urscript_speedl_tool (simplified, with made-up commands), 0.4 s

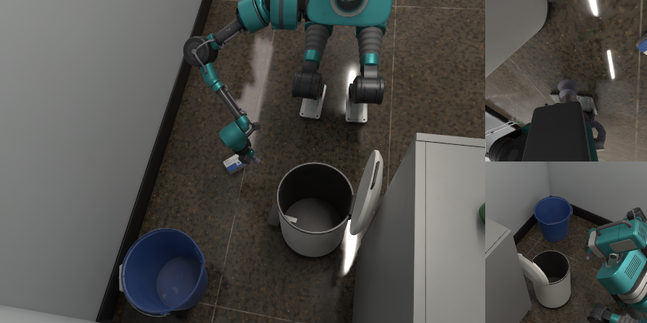R -116 1288 648, 38 92 -9, -86 39 34, 40. Camera 1546, -12 89 45, 99 13 0

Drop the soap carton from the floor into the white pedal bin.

speedl(in_tool([-0.057, 0.206, 0.086, -0.31, 0.05, 0.04]), a=5)
rq_move(0)
